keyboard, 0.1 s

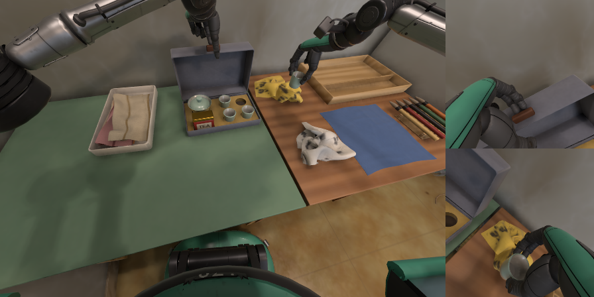R 259 287 475, 0 100 1, -31 -1 95, 38, tips 15 19 124, 24 71 125, 6 72 125, -10 43 57, -22 42 51. L -23 212 508, 15 96 25, 23 21 -95, 45, tips 15 -8 125, 23 -68 125, 6 -68 125, -10 -40 66, -21 -39 59. Base. Head -4 44. Camera 425, 1 84 54, 100 -2 0

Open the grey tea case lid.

R> x15 L> a1 f1 w5 k2 x9 thumb 0 -5 1
